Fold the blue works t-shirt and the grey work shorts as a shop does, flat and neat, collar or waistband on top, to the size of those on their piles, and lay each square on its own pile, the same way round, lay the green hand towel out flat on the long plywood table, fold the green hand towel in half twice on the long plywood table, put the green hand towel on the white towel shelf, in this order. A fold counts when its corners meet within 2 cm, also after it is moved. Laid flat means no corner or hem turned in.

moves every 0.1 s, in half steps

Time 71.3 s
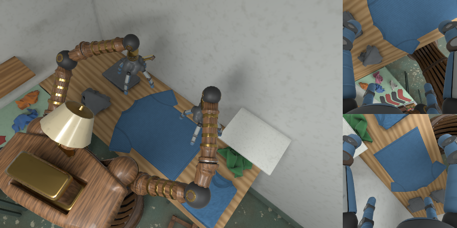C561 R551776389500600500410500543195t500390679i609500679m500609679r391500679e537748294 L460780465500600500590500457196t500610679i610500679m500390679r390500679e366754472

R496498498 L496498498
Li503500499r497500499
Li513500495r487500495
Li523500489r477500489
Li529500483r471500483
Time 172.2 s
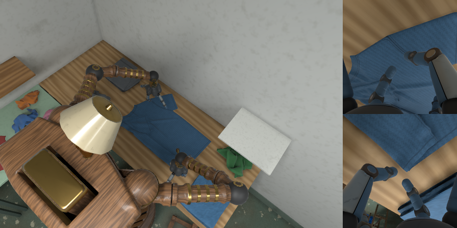C561 R532916365500600500577500437022t500479679i646500657m500521679r354500658e590786303 L483910517500600500570500571032t500526679i646500657m500475679r354500658e390800488

R502498495 L502498495 B501503500
R503498493 L503498493 B501504500
R504500491 L504500491 B501505500
R505500489 L505500489 B501507500
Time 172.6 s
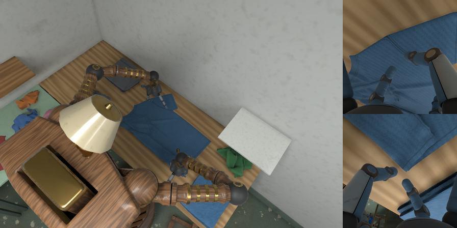C561 R533916365500600500577500437022t500479679i646500657m500521679r354500658e590785303 L483910517500600500570500571032t500526679i646500657m500475679r354500658e390800489

R508498486 L507498488 B501508500
R508498486 L508498486 B501509499
R509498484 L510498482 B502510500
R512498483 L513498481 B502510500
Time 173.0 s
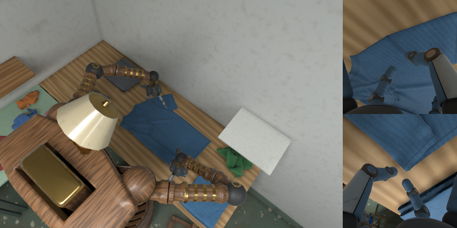C561 R532916365500600500577500437022t500479679i646500657m500521679r354500658e587783302 L483910517500600500570500571032t500526679i646500657m500475679r354500658e389800492

R514498484 L513498481 B502511500
R515500480 L513498480 B502512500
R514500478 L513498480 B503513500
R514498478 L514498478 B503514500
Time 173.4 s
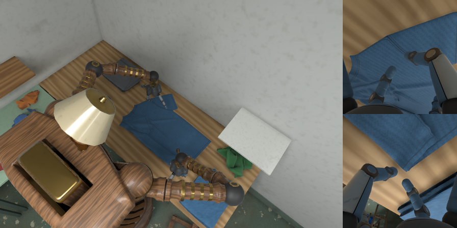C561 R532916365500600500577500437022t500479679i646500657m500521679r354500658e583781302 L483910517500600500570500571032t500526679i646500657m500475679r354500658e388800496

R516498479 L516500479 B502515500
R516498479 L517500477 B502515499
R517498477 L516498474e522512494 B503515499
R518498473 L516498474e522512494 B503516500
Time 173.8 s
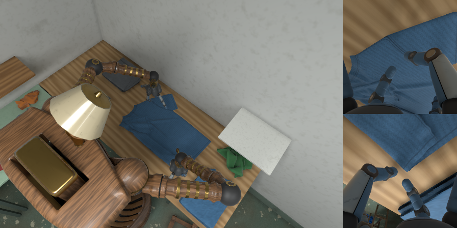C561 R532916365500600500577500436022t500479679i646500657m500521679r354500658e578777301 L483910517500600500570500571032t500526679i646500657m500475679r354500658e387800501

R518500475 L518500475e524508495 B503516500
R517500477 L518500475e524508495 B503516500
R518498475 L518498475 B503516500
R518498473 L518498475 B503516500
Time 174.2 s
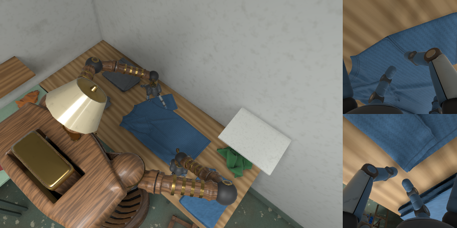C561 R532916366500600500577500436022t500479679i646500657m500521679r354500658e572774301 L483910518500600500570500571032t500526679i646500657m500475679r354500658e386801505

R518498473 L518498475 B503516500
R519498476 L518498475 B503516500
R519498478 L517498477 B503516499
R517498477 L517498477500498500500 B502516499
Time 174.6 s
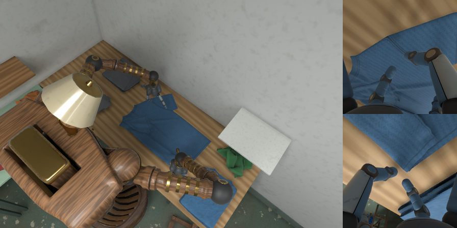C561 R532916366500600500577500436022t500479679i646500657m500521679r354500658e567771302 L483910518500600500570500571032t500526679i646500657m500475679r354500658e386801510

R515500476 L515498476 B502515500
R514498478 L514498478 B503515500
R516498479 L513498480 B503514500
R515498480 L513500480 B502513500
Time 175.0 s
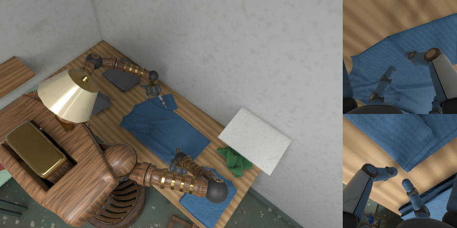C561 R532916366500600500577500436022t500479679i646500657m500521679r354500658e561768303 L483910518500600500570500572032t500526679i646500657m500475679r354500658e385801515

R513498481 L513498480 B502512500
R511498481 L513496481 B502512500
R510498482 L510498482 B502511500
R511498485e499488506 L508500486 B502510500
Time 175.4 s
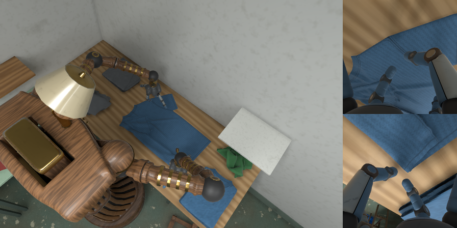C561 R531916366500600500577500436022t500479679i646500657m500521679r354500658e556765304 L482910518500600500570500572032t500526679i646500657m500475679r354500658e385802518

R510498487 L508498486 B502509500
R507498490 L507498488 B501508500
R505498489 L505498489 B501507500
R504498491 L504498491 B501506500
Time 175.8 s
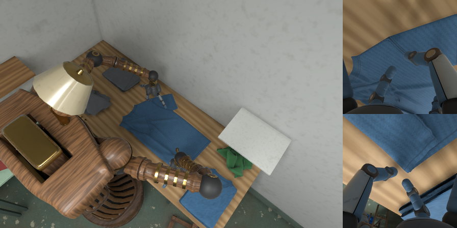C561 R531916366500600500577500436022t500479679i646500657m500521679r354500658e553763306 L482910518500600500570501572032t500526679i646500657m500475679r354500658e384802520

R503498493 L503498493 B501504499
R500500496 L502498495 B500503499
R499500497
R499498497
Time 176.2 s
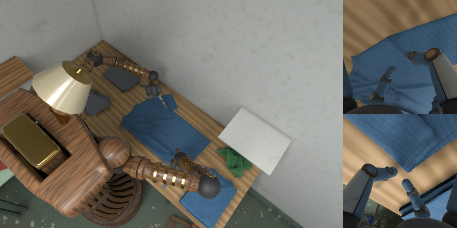C561 R531916366500600500577500436022t500479679i646500657m500521679r354500658e552763306 L482910518500600500570501571032t500526679i646500657m500475679r354500658e385802521

hold
hold
hold
R500498504500504500500t500495500m500505500e501508498 L497500501
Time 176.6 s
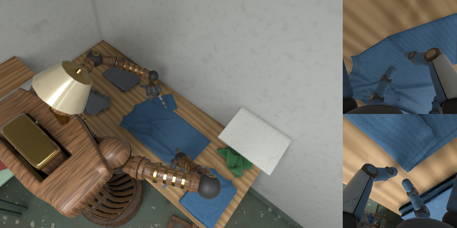C561 R532916366500600500577500436022t500479679i646500657m500521679r354500658e552762306 L482910518500600500570500571032t500526679i646500657m500475679r354500658e385802521

R504496506500508500500e498518490 L499500502
R509496510500514500500e495528476 L502500505
R516496518501520498500e493542471 L506500507
R523494528501528498500e491552461 L507502510500498500500
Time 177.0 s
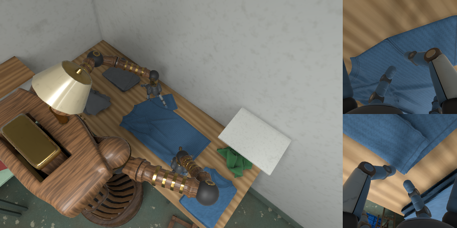C561 R535915369500600500568500426031t500475679i646500657m500525679r354500658e551768300 L484910519500600500570501572032t500526679i646500657m500475679r354500658e386802520

R528492532500534500500e488566462 L510504513
R529492534500536500500e495554482 L509504515501498498500
R529492534501536498500 L509504515
R530492535501536498500 L509506515500498500500
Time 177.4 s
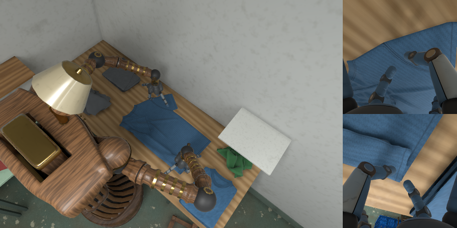C561 R542914377500600500545500410031t500475679i646500657m500525679r354500658e549778295 L486912523500600500569500573032t500526679i646500657m500475679r354500658e388803519

R530494537500536500500 L510506513500498500500
R530496535500536500500 L508504512
R532494536501538498500 L508504512501498498500
R531494538501536498500 L508504512
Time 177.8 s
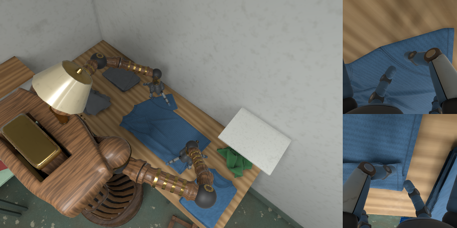C561 R549913385499600500517500401031t500475679i646500657m500525679r354500658e551782299 L489913526500600499568500574032t500526679i646500657m500475679r354500658e391805518

R529496539501536498500 L509504510500498500500
R531496538501536498500 L507506510
R535498539500536500500 L507506510503498499500
R534498541500536500500 L507506510
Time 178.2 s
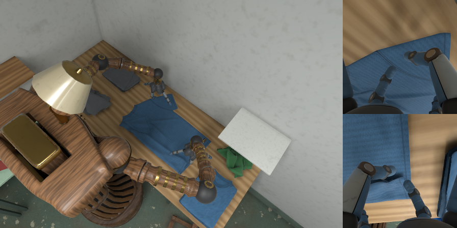C561 R557913394499600500488500401031t500475679i646500657m500525679r354500658e553786305 L491915528500600500567500575032t500526679i646500657m500475679r354500658e394806517

R534500541499536497500 L505508509500498500500
R534500543499536497500 L505508509
R535502544501536498500 L506508507501498498500
R538502543501536498500 L504508506
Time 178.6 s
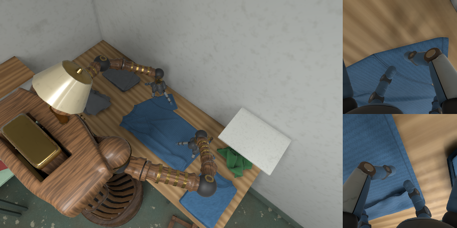C561 R565914404500600499460499408031t500475679i646500657m500525679r354500658e554791313 L493917530500600500566500576032t500526679i646500657m500475679r354500658e396807515

R535502544501536498500 L503508508500498500500
R536502547501536498500 L503508508500498500500
R539504546501536498500 L504508506
R539504546501536498500 L504508506500498500500
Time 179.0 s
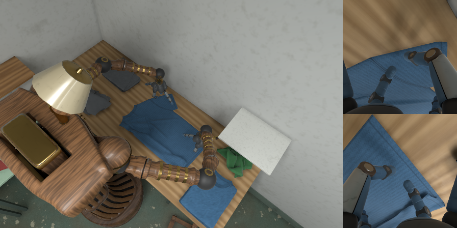C561 R574915415500600500436499423031t500475679i646500657m500525679r354500658e556795322 L494919532500600500565500576032t500526679i646500657m500475679r354500658e398809514

R535504544501536498500 L503510503
R529502539501530498500 L501508503
R524500530501522498500 L501506503
R515500520501516498500 L499502502501498498500
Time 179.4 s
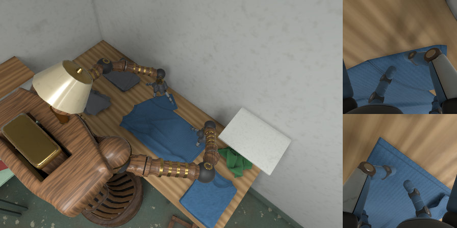C561 R581916423500600500421500439031t500475679i646500657m500525679r354500658e556799331 L495922533500600500564501577032t500526679i646500657m500475679r354500658e400810512

R506500511500510500500
hold
R500496500 L497498501
hold
hold
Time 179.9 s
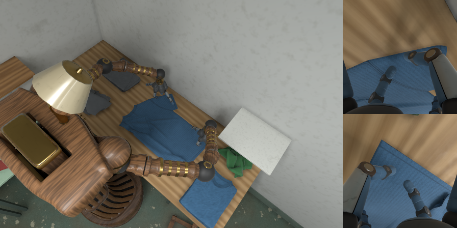C561 R582916424499600500419499441031t500475679i646500657m500525679r354500658e556799333 L495922533500600500564500577032t500526679i646500657m500475679r354500658e400811512

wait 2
R496496500
R495496502 L494496499
hold
L496498500
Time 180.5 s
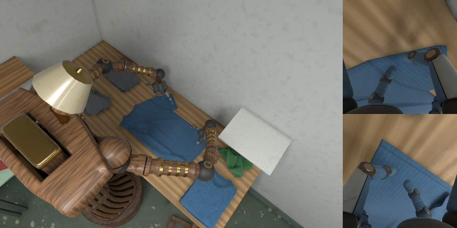C561 R581916424499600500419499441031t500475679i646500657m500525679r354500658e556799333 L495922533500600500564500577032t500526679i646500657m500475679r354500658e400810512

hold
hold
Re501496512
Re506472522
Re509450539
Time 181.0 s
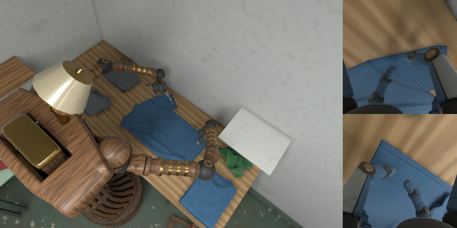C561 R581916424499600500419499441031t500475679i646500657m500525679r354500658e557796335 L495922533500600500564500577032t500526679i646500657m500475679r354500658e400811513

R496496500e508444543
Re505448544
Re502452545
Re501456548
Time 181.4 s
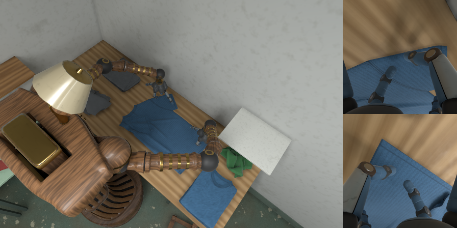C561 R581916424499600500419499441031t500475679i646500657m500525679r354500658e558783343 L495922533500600500564500577032t500526679i646500657m500475679r354500658e400811513

Re497458551
Re495460550
Re494468548
Re495484535
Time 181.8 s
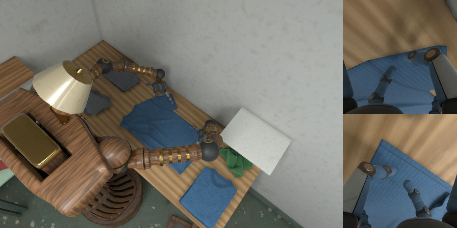C561 R581916424499600500419500441031t500475679i646500657m500525679r354500658e557772352 L495922533500600500564500577032t500526679i646500657m500475679r354500658e400811513

R498498499
hold
hold
hold
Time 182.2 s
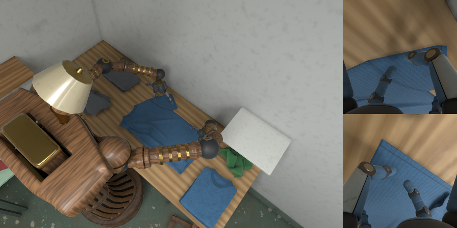C561 R581916424499600500419499441031t500475679i646500657m500525679r354500658e557771354 L495922533500600500564500577032t500526679i646500657m500475679r354500658e400810512

hold
R502498505
R509500510501502498500e502530505
R518504519501506498500e502544501
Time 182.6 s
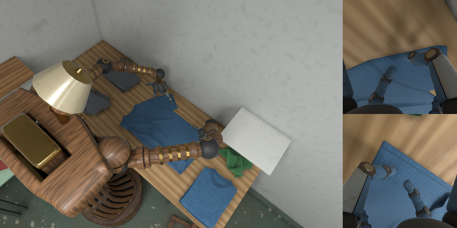C561 R583916425500600500419500441031t500475679i646500657m500525679r354500658e557773354 L495922533500600500564500577032t500526679i646500657m500475679r354500658e400810512

R527510527501508498500e501560507 Le510504493
R527518529499506497500e498570510
R522524525501506498500e497572512
R514520517501504498500e495556511
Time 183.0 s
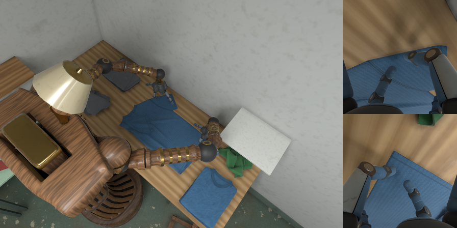C561 R589921431500600500416500446031t500475679i646500657m500525679r354500658e557785354 L495922533500600500564500577032t500526679i646500657m500475679r354500658e400810513

R507512510e495538511
Re497524507
hold
hold
